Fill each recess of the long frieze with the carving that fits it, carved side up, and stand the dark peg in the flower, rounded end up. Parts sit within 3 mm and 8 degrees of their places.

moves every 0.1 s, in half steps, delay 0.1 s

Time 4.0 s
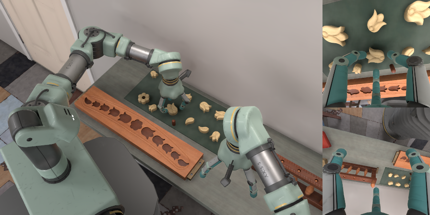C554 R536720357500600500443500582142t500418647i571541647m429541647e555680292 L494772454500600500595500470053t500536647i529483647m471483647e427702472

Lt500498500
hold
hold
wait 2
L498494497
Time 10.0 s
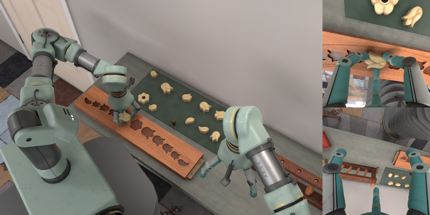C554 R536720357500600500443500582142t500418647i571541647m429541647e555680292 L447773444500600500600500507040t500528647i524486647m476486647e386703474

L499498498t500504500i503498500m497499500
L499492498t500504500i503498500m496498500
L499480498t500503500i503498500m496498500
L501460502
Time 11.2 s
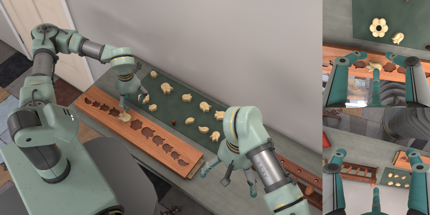C554 R536720357500600500443500582142t500418647i571541647m429541647e555680292 L457765458500600500600500504050t500533647i529484647m471483647e390699475

L542540566502504499500
L528532544
L516520525502502499500
hold
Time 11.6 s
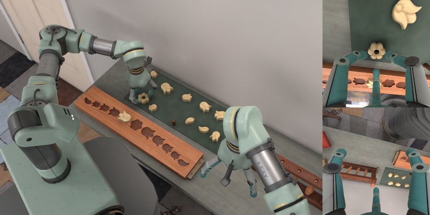C554 R536721357500600500443500582142t500418647i571541647m429541647e555680292 L464771468500600500600500501050t500533647i529484647m471483647e395702476

L502502503
hold
hold
hold
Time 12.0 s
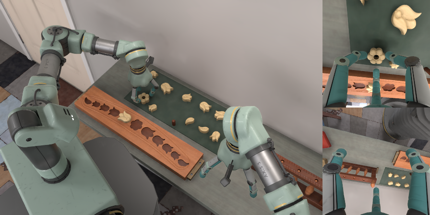C554 R536720357500600500443500582142t500418647i571541647m429541647e555680292 L464772469500600500600500501050t500533647i529484647m471483647e395702476

L499506498
L498516497500502500500
L499522498
L500522497
L500516497
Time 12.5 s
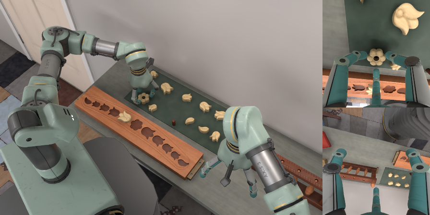C554 R536720357500600500443500582142t500418647i571541647m429541647e555680292 L464775469500600500600500500050t500533647i529484647m471483647e395703475

L499512498
L499506498
hold
hold
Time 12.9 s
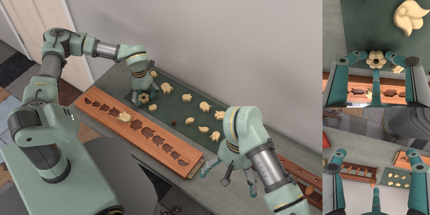C554 R536720357500600500443500582142t500418647i571541647m429541647e555680292 L464777469500600500600500500050t500533647i529484647m471483647e395704475

Lt500495500i496502500m504502500
Lt500494500i495503500m505503500
Lt500494500
Lt500494500i495503500m505503500
Lt500499500i499501500m501500500
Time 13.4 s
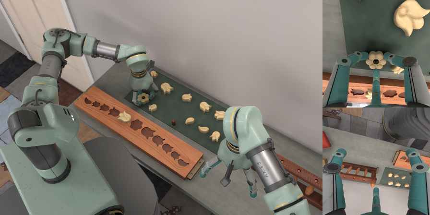C554 R536720357500600500443500582142t500418647i571541647m429541647e555680292 L464778469500600500600500500040t500527647i525486647m475486647e396704475

Lt500496498i494503498m505503498
Lt500495497i493504497m506504497
hold
hold
L498490494t500495499
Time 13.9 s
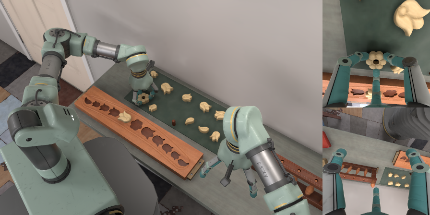C554 R536720357500600500443500582142t500418647i571541647m429541647e555680292 L464778469500600500600500500039t500527646i524486647m476486646e396704475

L498480487500502500500
L495462466500504500500
L490448443500508500500
L486438414500510500500
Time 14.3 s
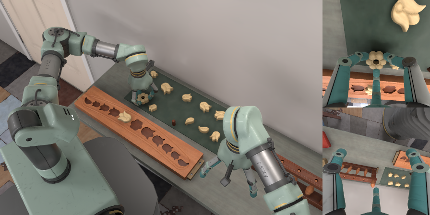C554 R536720357500600500443500582142t500418647i571541647m429541647e555680292 L464773465500600500600500498039t500527647i524486647m476486646e395703476

L482436396500512500500
L481444384500510500500
L480458383500510500500
L482478392500510500500
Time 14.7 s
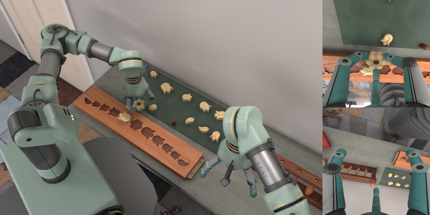C554 R536720357500600500443500582142t500418647i571541647m429541647e555680292 L461764447500600500600500492039t500527647i524486647m476486646e397700476

L484494408500512500500
L487512435
L491524462498506501500
L494532482
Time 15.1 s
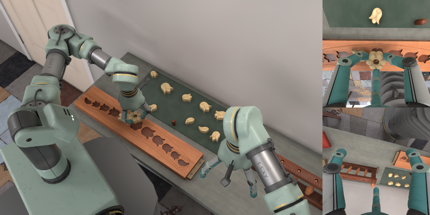C554 R536720357500600500443500582142t500418647i571541647m429541647e555680292 L459765435500600501599500487039t500527647i524486647m476486646e402702476

L497532492
L499526496
L499516498
hold
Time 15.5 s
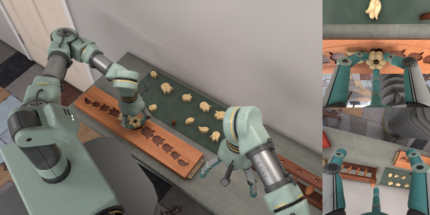C554 R536720357500600500443500582142t500418647i571541647m429541647e555680292 L458770434500600500599500486039t500527647i524486647m476486646e402705476

hold
hold
L499498498
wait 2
L500500500i495505497m505502498
L500504500
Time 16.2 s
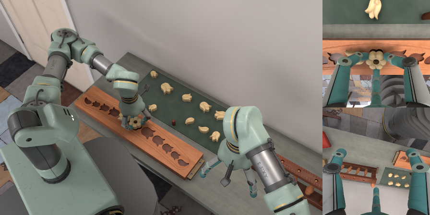C554 R536720357500600500443500582142t500418647i571541647m429541647e555680292 L458771435500600500599500487039t500527647i524486647m476486646e402705475

L500510500
L500514500
L500512500
L499510498t500496499i496503499m503502499
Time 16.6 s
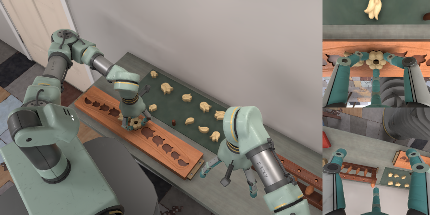C554 R536720357500600500443500582142t500418647i571541647m429541647e555680292 L459773435500600500599500487039t500527647i524487646m476486646e402706475

L499506498t500499500i499501500m501501500
L499504498t500501500i501500500m500499500
L499504498t500503500i502499500m498499500
L499502498t500504500i503499500m497498500
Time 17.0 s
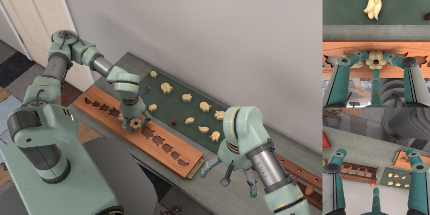C554 R536720357500600500443500582142t500418647i571541647m429541647e555680292 L459773435500600500599500487041t500527646i525486646m475485646e402707475

L499498498i503499500
L499490498t500504501
L502476499500496500500i503499500m498499500
L509460498500490500500i499500500m501501500
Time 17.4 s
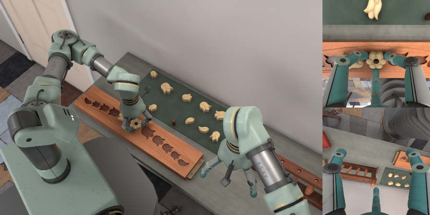C554 R536721357500600500443500582142t500418647i571541647m429541647e555680292 L459773435500600500599500487047t500531647i528485646m473484646e402706475

L526452501500476500500i499500500m501501500
L548450504500464500500t500499499
L572458506500454500500
L590468508500450500500t500499500
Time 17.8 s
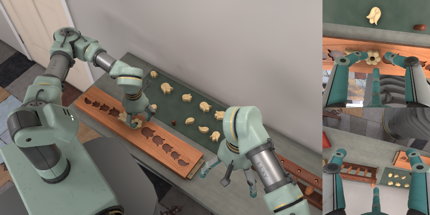C554 R536720357500600500443500582142t500418647i571541647m429541647e555680292 L465765436500600500600500504046t500531646i527485646m474485646e408704475

L600482508500448500500
L604490510500448500500
L604494510502448499500
L604496510502448499500
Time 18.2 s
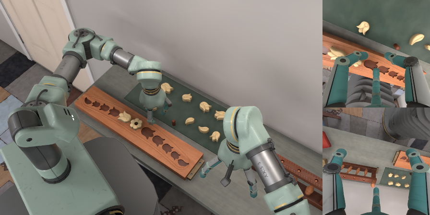C554 R536721357500600500443500582142t500418647i571541647m429541647e555680292 L482763437499600500594501533045t500531647i527485646m474485646e422705473

L604498510502448499500i500499501
L604498510500448500500
L604498510500448500500m499500500
L604496510502450499500
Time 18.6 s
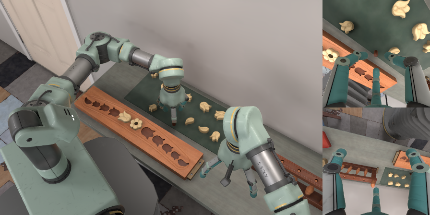C554 R536720357500600500443500582142t500418647i571541647m429541647e555680292 L497763439499600500583501556046t500531647i527484647m474485646e433706470

L604496510502450499500
L603498511502448499500
L603502511502448499500
L603506511502448499500
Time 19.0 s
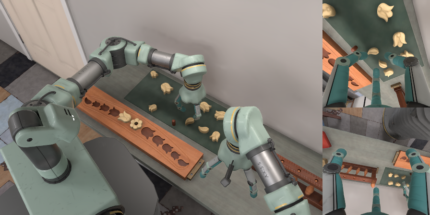C554 R536720357500600500443500582142t500418647i571541647m429541647e555680292 L517763441499600500560501580046t500531647i527484647m473485646e450707462

L604518510502448499500
L602528509502448499500
L590538508502448499500
L576540508502452499500
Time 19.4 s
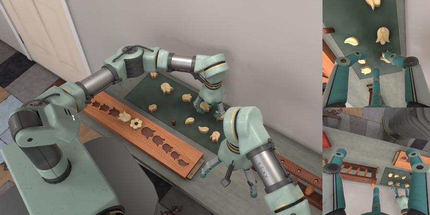C554 R536721357500600500443500582142t500418647i571541647m429541647e555680292 L534767442499600500534501594046t500531647i527484647m473485646e464709450

L551534505500462497500
L528522504500474497500
L510510503
L501502502502494499500
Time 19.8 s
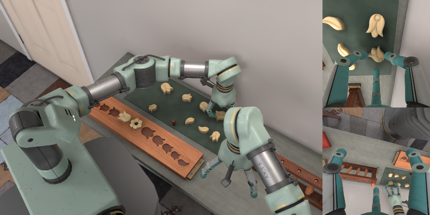C554 R536721356500600500443500582142t500418647i571541647m429541647e555680292 L541772443500600500516501599046t500531647i527484647m473485646e471711443

hold
hold
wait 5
L494506499500498500500
L494514499
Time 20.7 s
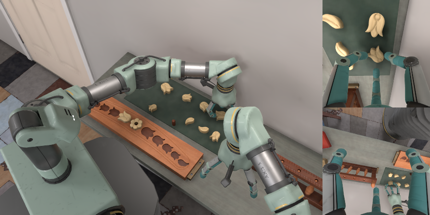C554 R536721357500600500443500582142t500418647i571541647m429541647e555680292 L542772443500600500516500599046t500531647i527484647m473485646e471711443

L494522499
L496522501
L497518500
L497512500
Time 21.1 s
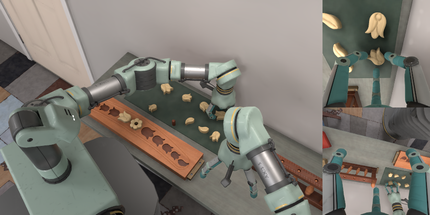C554 R536721357500600500443500582142t500418647i571541647m429541647e555680292 L541776443500600500515500599046t500531647i527484647m473485646e471713442

hold
hold
hold
Lt500494500i495503500m504502501
L496498498
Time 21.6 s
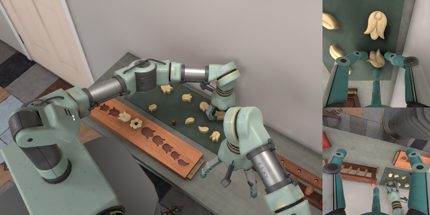C554 R536721357500600500443500582142t500418647i571541647m429541647e555680292 L541777443500600500515500599046t500531647i527484647m473485646e471714442

Lt500494499i495503499m504502500
Lt500494500i495503500m505503500
Lt500494500i495503500m505503500
Lt500499499i498501499m502501499
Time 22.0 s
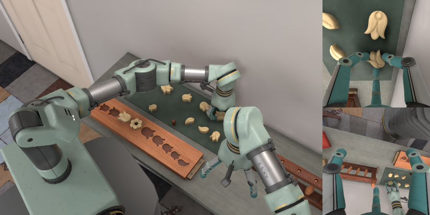C554 R536721357500600500443500582142t500418647i571541647m429541647e555680292 L541778443500600500515500599035t500524647i522487647m477487647e471714442

Lt500496498i494504497m506503497
Lm506504496
hold
Li495503498m505503498
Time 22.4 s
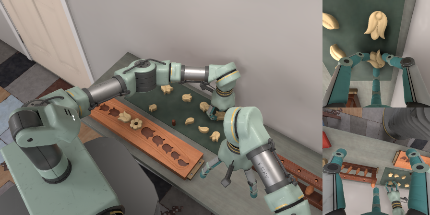C554 R536721357500600500443500582142t500418647i571541647m429541647e555680292 L541778443500600500515500599034t500524647i522488647m478487646e470714442

L496492501
L491482502500502500500
L478462501500506500500
L457440502499510498500
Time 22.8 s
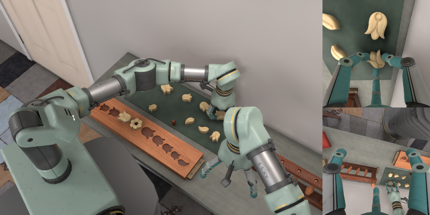C554 R536721357500600500443500582142t500418647i571541647m429541647e555680292 L541776443500600500515500599034t500524647i522488647m478487646e470713442

L431424504499512498500
L408414506500514500500
L393420507500514500500
L386436505498516501500
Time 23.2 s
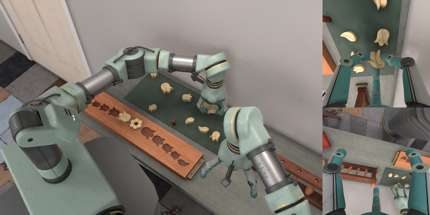C554 R536720357500600500443500582142t500418647i571541647m429541647e555680292 L528763444501600501523499597034t500524647i522488647m478487646e458707456

L384458504498516501500
L384478504498516501500
L385490506498516501500
L385496506498516501500
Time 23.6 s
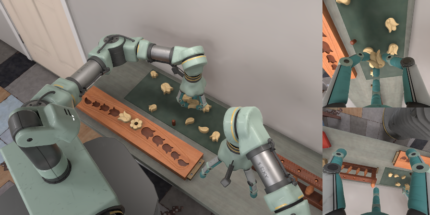C554 R536720357500600500443500582142t500418647i571541647m429541647e555680292 L509758445501600500532500595034t500524647i522488647m478487646e442705466

L385496506500516503500
L385498506501514502500
L386498505500514500500
L386498505500514500500
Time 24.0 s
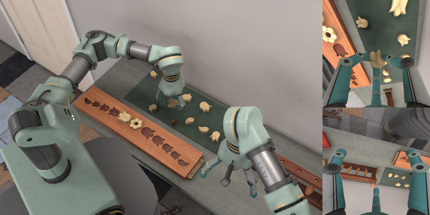C554 R536720357500600500443500582142t500418647i571541647m429541647e555680292 L491758447500600500540499592034t500524647i522488647m478487646e425705473

L386496505498516501500e399504518
L386498505498516501500
L386498505498516501500
L386498505500516500500
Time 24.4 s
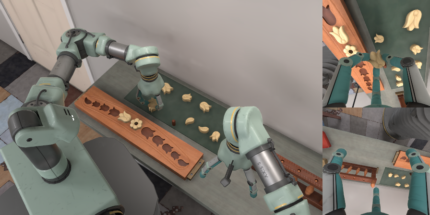C554 R536721357500600500443500582142t500418647i571541647m429541647e555680292 L474758448500600500547500588034t500524647i522488647m478487646e412705475

L386496505501516502500
L386496505501516502500
L386496505500516503500t500495498m504504499
L386498505500516500500
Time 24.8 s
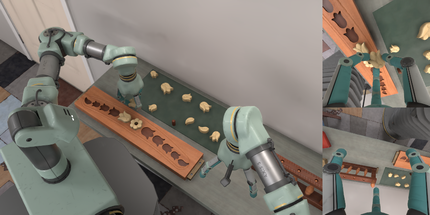C554 R536720357500600500443500582142t500418647i571541647m429541647e555680292 L454758449500600500556500583034t500524647i522488647m477487646e388702475

L394500504500514500500
L407504502500514500500
L430516502498514501500
L453534500
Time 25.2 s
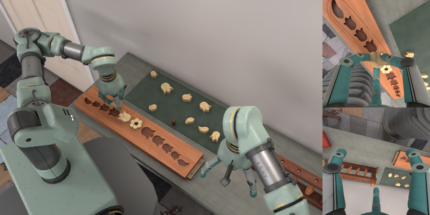C554 R536720357500600500443500582142t500418647i571541647m429541647e555680292 L438759450500600500562500578034t500524647i521487647m477487647e370699470

L474548499
L489556498501502502500
L496550498
L499536498
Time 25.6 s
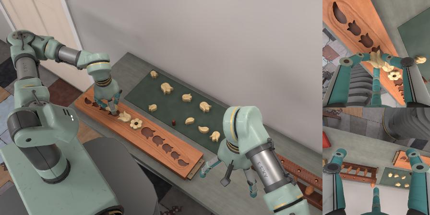C554 R536720357500600500443500582142t500418647i571541647m429541647e555680292 L435768450499600500564501577034t500524647i521487647m477487647e368700469

L499520498
hold
hold
Lm505503498
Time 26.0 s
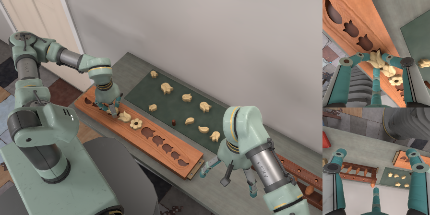C554 R536720357500600500443500582142t500418647i571541647m429541647e555680292 L435771450499600500564500577034t500524647i521487647m477487647e368701469

hold
hold
hold
L500498497
L503498498
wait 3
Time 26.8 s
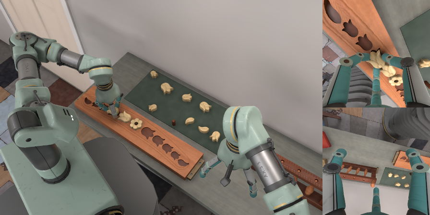C554 R536720357500600500443500582142t500418647i571541647m429541647e555680292 L435771450499600500564500577034t500524647i521487647m477487647e369701470

hold
L502500499499498498500
L502502499499494498500
L502508499
L502512499
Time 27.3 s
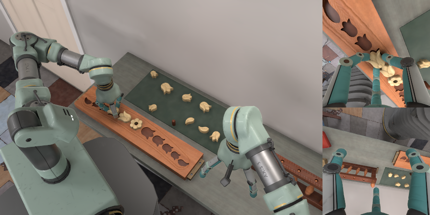C554 R536720357500600500443500582142t500418647i571541647m429541647e555680292 L435771450500600499563500578034t500524647i521487647m477487647e368702469

L500512497
L499510498t500497499i497503499m504502499
L499506498t500499500i499501500m501501500
L499506498t500501500i501500500m499500500
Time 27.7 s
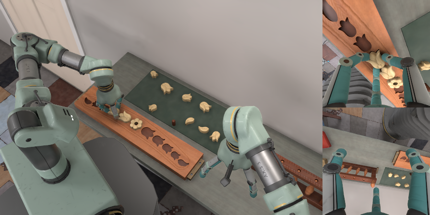C554 R536720357500600500443500582142t500418647i571541647m429541647e555680292 L435773450500600499562500578034t500524646i522487647m477487647e369702469

Lt500502500i501499500m498499500
Lt500504500i503498500m496498500
L500496497t500505500i504498500m495498500
L502488499i504497500
